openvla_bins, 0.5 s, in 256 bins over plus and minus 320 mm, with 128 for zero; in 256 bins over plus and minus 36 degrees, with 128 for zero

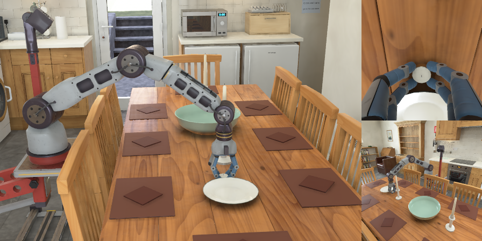R 164 208 1627, 2 95 32, 100 -4 8, 19, tips 18 -18 147, 18 17 147, -18 17 147, -18 -17 147. Base. Camera 741, -2 -95 -32

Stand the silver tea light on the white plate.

128 119 123 128 136 131 3 128 132 126 128 122 125 128 122 125 128 134 125 128 128 128
